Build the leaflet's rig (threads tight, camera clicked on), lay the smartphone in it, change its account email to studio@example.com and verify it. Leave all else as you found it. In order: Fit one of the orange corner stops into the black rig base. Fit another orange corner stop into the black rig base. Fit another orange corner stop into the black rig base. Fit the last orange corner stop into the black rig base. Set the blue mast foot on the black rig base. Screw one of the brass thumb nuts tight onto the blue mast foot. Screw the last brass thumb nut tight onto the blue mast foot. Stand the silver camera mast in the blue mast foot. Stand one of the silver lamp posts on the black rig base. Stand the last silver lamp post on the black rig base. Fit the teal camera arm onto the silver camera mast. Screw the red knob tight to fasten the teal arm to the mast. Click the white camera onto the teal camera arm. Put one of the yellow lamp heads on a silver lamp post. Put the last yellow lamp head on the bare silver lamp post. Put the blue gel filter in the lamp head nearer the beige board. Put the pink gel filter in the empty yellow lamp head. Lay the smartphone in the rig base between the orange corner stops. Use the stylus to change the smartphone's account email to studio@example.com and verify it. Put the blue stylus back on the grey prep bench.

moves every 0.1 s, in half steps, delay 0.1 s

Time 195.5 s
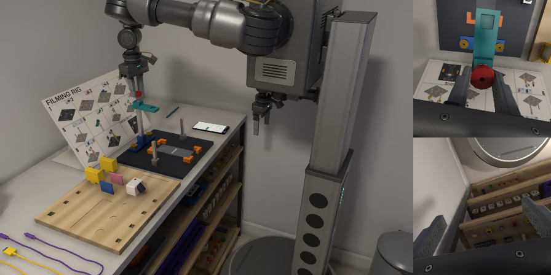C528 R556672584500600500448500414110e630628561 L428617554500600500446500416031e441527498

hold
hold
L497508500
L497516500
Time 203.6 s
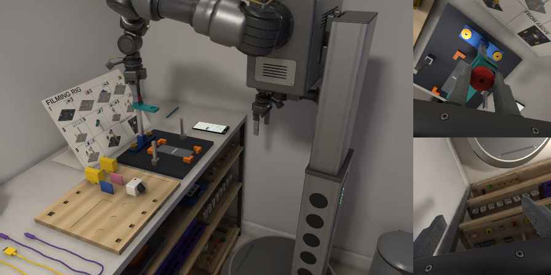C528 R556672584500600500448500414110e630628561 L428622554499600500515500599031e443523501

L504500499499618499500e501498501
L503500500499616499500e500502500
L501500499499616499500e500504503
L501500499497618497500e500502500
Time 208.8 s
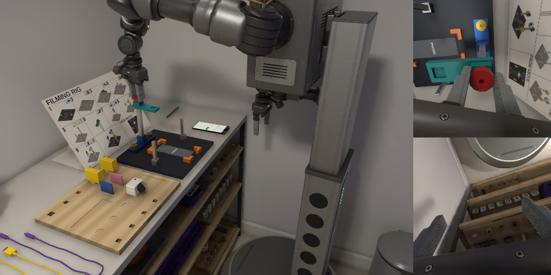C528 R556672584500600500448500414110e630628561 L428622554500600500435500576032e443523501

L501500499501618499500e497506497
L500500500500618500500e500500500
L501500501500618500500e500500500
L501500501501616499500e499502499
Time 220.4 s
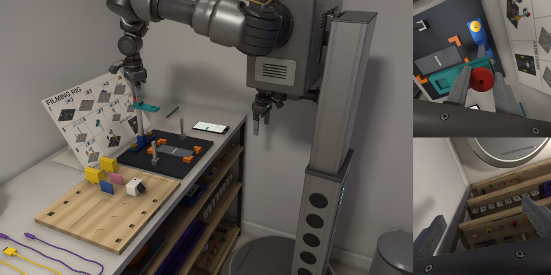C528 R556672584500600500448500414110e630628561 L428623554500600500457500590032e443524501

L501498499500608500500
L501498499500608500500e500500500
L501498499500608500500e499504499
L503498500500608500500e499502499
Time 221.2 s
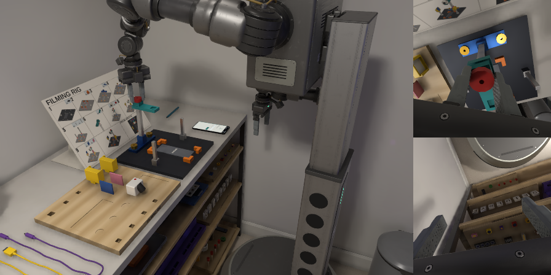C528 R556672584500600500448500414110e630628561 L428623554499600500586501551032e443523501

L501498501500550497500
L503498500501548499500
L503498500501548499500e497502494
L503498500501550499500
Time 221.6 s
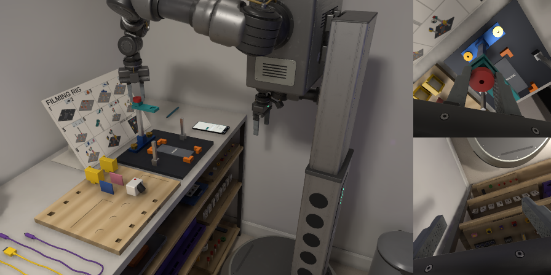C528 R556672584500600500448500414110e630628561 L428623554499600499599501516032e443523501

L501498501501550499500
L501498501500548497500e499504499
L503498500500548497500
L501498499501548499500
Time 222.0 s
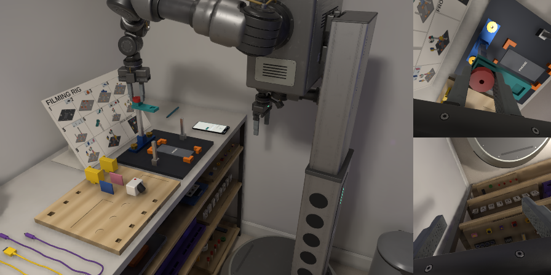C528 R556672584500600500448500414110e630628561 L428623554499600499598501480032e443524501

L501498499501550499500e499500499
L501498499499550499500e497508497
L501498499499548499500
L501498499500548500500
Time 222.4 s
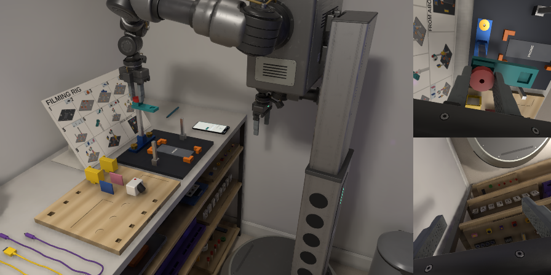C528 R556672584500600500448500414110e630628561 L428623554500600500585500447031e443524501

L501498499500550500500
L501498499500552500500e499502499
L501498499500550500500
L501498499500538500500
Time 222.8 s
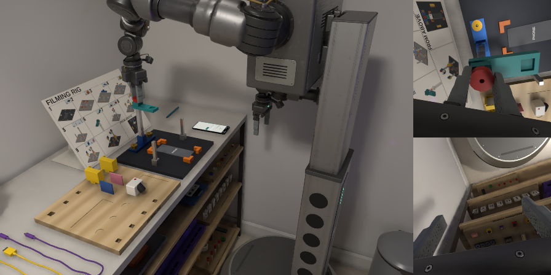C528 R556672584500600500448500414110e630628561 L428623554500600500561500421031e443523501

L501500499500486500500
hold
hold
hold
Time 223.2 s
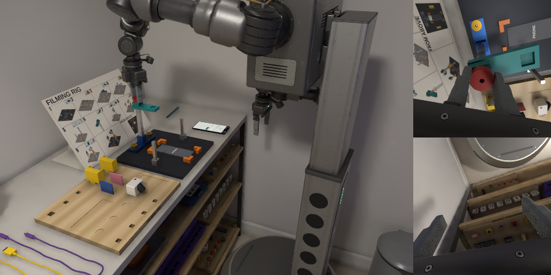C528 R556672584500600500448500414110e630628561 L428623554499600500562500422031e443524501

hold
L500498500500504500500
L500498500500508500500
L500498500500512500500
L501498499500514500500
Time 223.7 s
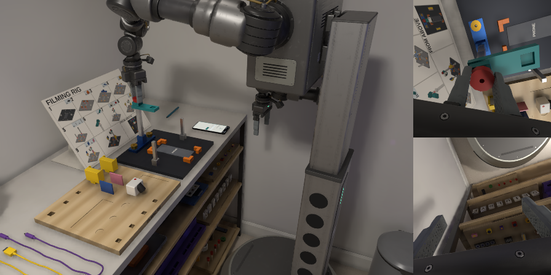C528 R556672584500600500448500414110e630628561 L428623554500600500559500419031e443524501

hold
hold
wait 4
L503498497
hold
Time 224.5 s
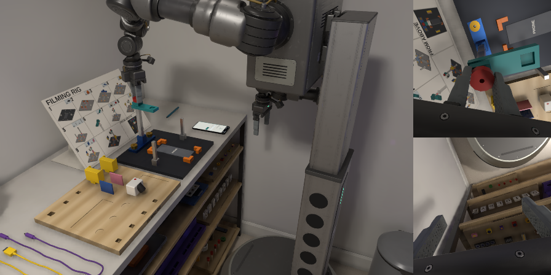C528 R556672584500600500448500414110e630628561 L428623554500600500555500417031e443523501

hold
L501498499
L501498499499506499500
L501498499500510500500
L501498499500512500500
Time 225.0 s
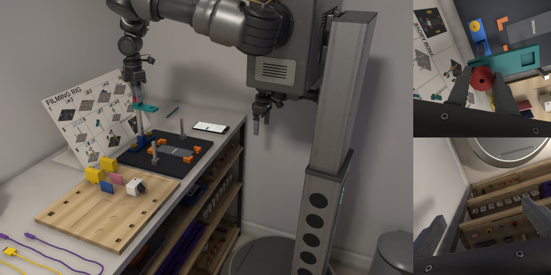C528 R556672584500600500448500414110e630628561 L428623554499600500555500416031e443523501

hold
hold
L503498497500506500515
hold
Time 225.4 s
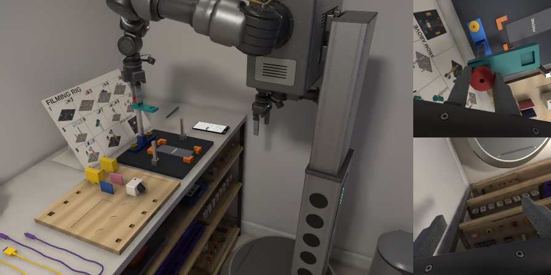C528 R556672584500600500448500414110e630628561 L428623554500600500552500415031e443523501

hold
hold
L499496501
L499474501
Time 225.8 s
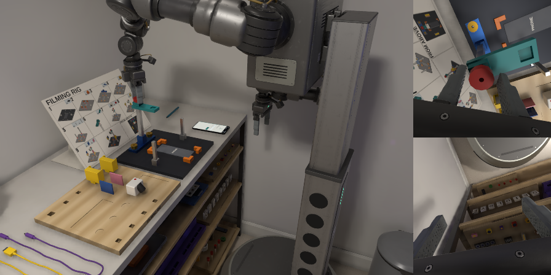C528 R556672584500600500448500414110e630628561 L428623554500600500550500414046e443523501

L500452500
L501444496500496500500
L503452489500492500527
L503478472500480500500
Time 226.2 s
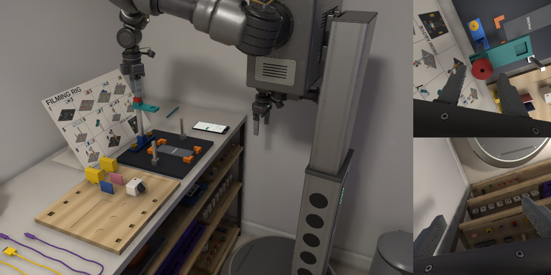C528 R556672584500600500448500414110e630628561 L428615553499600500551500414046e443517499

L502506453500466500500
L504530432499448499500
L506542414499434499500
L509548400500424500500e469530407
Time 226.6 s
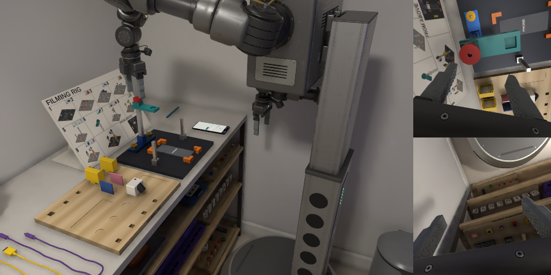C528 R556672584500600500448500414110e630628560 L429614544499600500570500429073e440517490

L511550393500418500500e474534403
L512552388500414500500e479540401
L512554388500414500500
L511552387500414500500
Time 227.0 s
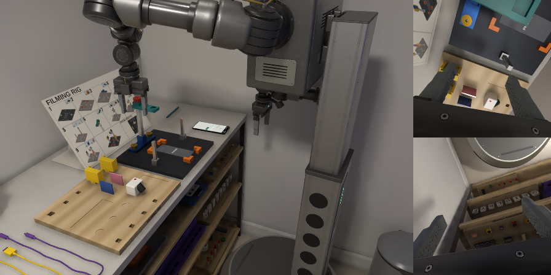C528 R556672584500600500448500414110e630628560 L431625522500600500598500480073e434525470

L509552388500414500500
L511552390500414500500
L511552393500416500500
L511550393500418500500e520532403
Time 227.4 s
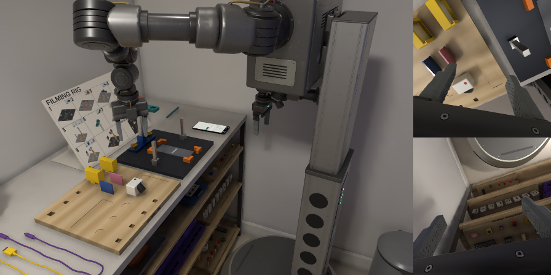C528 R556672584500600500448500414110e630628560 L433636498500600500591500542073e434535447

L510548401500424500500e527540407
L509552422500438500500e526546423
L505556442500456500500e521546449
L501554469500476500500e510534479
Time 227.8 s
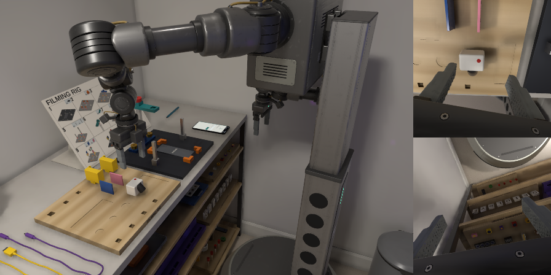C528 R556672584500600500448500414110e630628560 L435647478500600500555500584073e439544427

L500548489500490500500
L500528500
L501510501
hold
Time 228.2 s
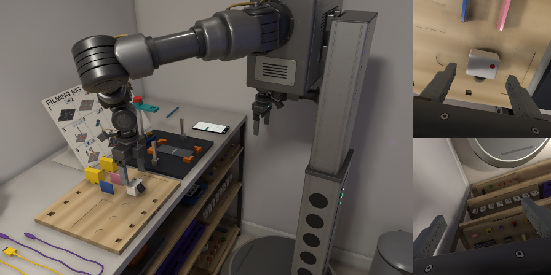C528 R556672584500600500448500414110e630628560 L435657473500600500545500589073e440550425

hold
hold
hold
L499500501
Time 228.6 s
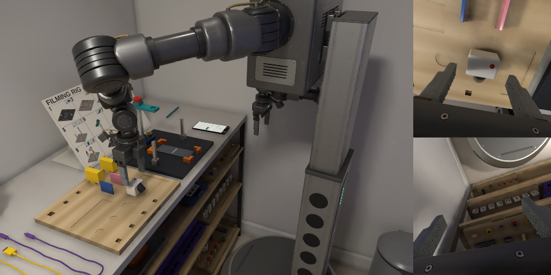C528 R556672584500600500448500414110e630628561 L435657473500600500545500589073e440550425

L497500503
hold
hold
hold
L501518499500498500500
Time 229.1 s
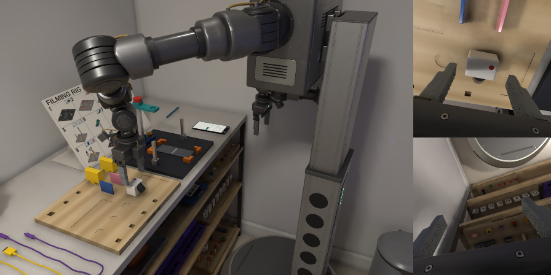C528 R556672584500600500448500414110e630628561 L435657474500600500545500589073e440550426

L501534499500494500500
L501540499
L500536500
L500534500
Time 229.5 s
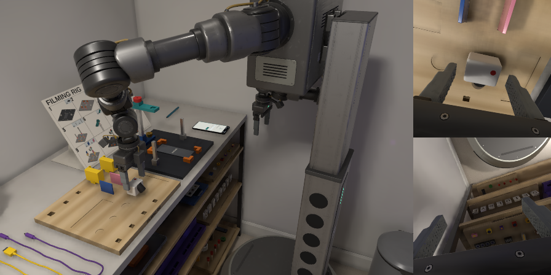C528 R556672584500600500448500414110e630628561 L435663473500600500543500590073e440553427

L500530500
L501518499
hold
hold
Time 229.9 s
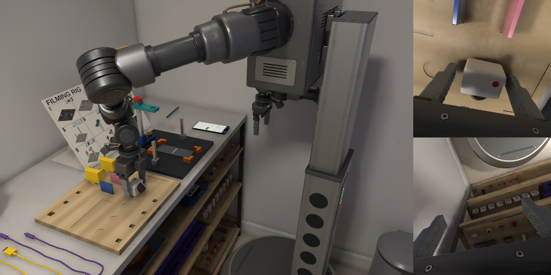C528 R556672584500600500448500414110e630628561 L435669473500600500543500590073e440557429

L500500500500500500460
L500500500500500500460
L501500501500500500460
L501500501500500500460
L500500500500500500490
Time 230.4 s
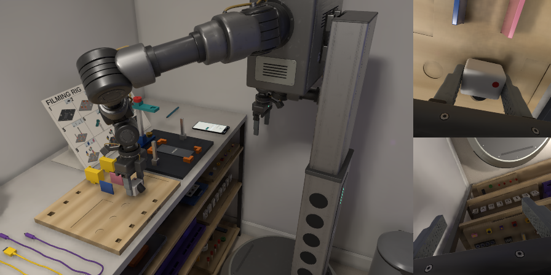C528 R556672584500600500448500414110e630628561 L435669473500600500543500590050e440557429

L500500500500500500490
L500500500500500500490
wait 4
L500476500
L500452503
L502440517
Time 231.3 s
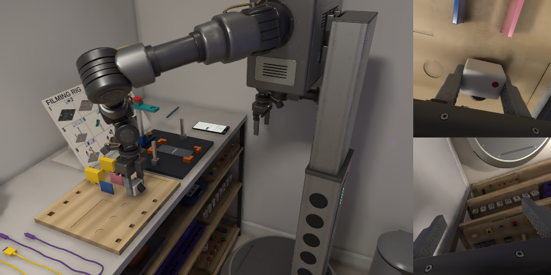C528 R556672584500600500448500414110e630628561 L435667473500600500543500590049e440556428

L506438538497500500500e485464525
L509436567496500499500e476466556
L510434588496500499500e473464576
L512434599496500499500e474464591
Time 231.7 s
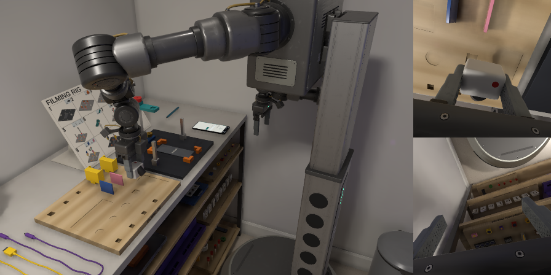C528 R556672584500600500448500414110e630628561 L436654481500600499543501590049e437549432

L512432602496500499500e478462599
L514432601496500499500e484462599
L512432599496500499500e491460597
L512432602496500499500e498456602
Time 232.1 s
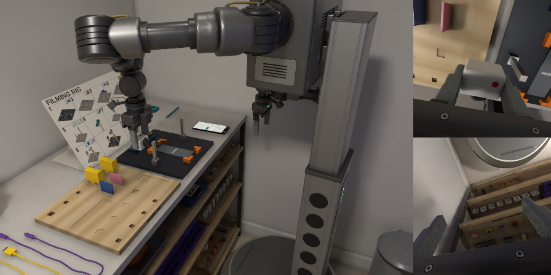C528 R556672584500600500448500414110e630628561 L439640502501600496543503590049e433541452

L512432602496500499500e506436605
L512430602496500499500e515432605
L512432599e522438598
L512436594499498499500e531440595
